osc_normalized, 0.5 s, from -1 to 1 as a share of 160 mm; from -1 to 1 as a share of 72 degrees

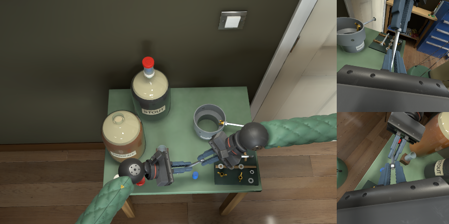R 635 187 190, 0 70 -71, 77 45 45, 13. L 635 238 141, 0 -94 -34, -100 0 0, 8. Base. Camera 299 372 1297, 44 -8 -90, -19 -98 0

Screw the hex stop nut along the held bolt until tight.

[0.003, 0.002, -0.002, 0.004, 0.228, -0.227, 0.99, 0.000, 0.000, 0.000, 0.000, 0.000, 0.000, 1.00, 0.000, 0.000, 0.000]
